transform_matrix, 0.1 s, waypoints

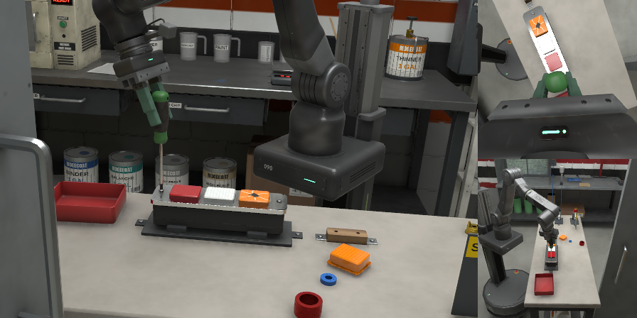R 594 -46 234, -10 39 -92, 97 26 0, 32. Base. Camera 1318 695 546, -75 -56 -36, -62 79 5
matrix: -0.235 0.967 -0.103 0.594 0.886 0.256 0.386 -0.046 0.400 -0.001 -0.917 0.234; gripper: 0.032
base: 0.000 0.000 0.000

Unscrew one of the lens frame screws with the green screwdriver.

matrix: -0.530 0.821 -0.211 0.595 0.752 0.570 0.330 -0.046 0.391 0.016 -0.920 0.230; gripper: 0.000
base: 0.000 -0.001 0.000
